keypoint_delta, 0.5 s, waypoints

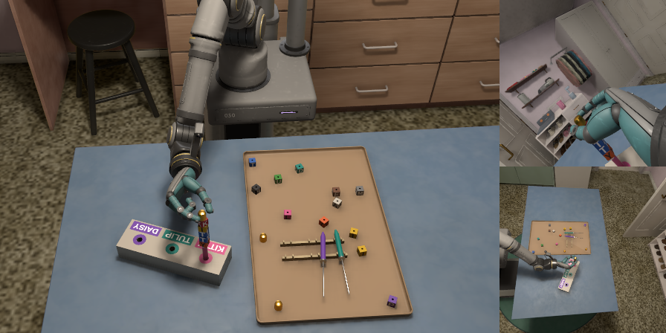R -87 834 698, 67 4 -74, -74 -1 -67, 9, tips 12 24 104, 13 55 106, 6 37 56. Base. Camera 1852, 0 71 70, 100 0 0

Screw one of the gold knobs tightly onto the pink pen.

R459503434560505648591506621t501499501i500499500m500500506 B500500500
